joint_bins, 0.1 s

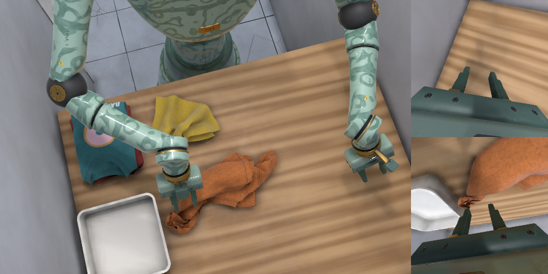R joints 48 30 -68 85 49 -79 -101, 557 -183 98, 51 -3 -86, 1 100 -3, 40. L joints 42 25 -38 68 38 -82 54, 615 331 111, 47 27 -84, 14 -96 -23, 44. Torso joints 438. Base. Camera 697 -149 1302, -24 6 -97, 26 96 -1

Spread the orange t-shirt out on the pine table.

129 127 129 135 135 119 134 92 128 128 128 128 128 128 128 102 128 128 128 128
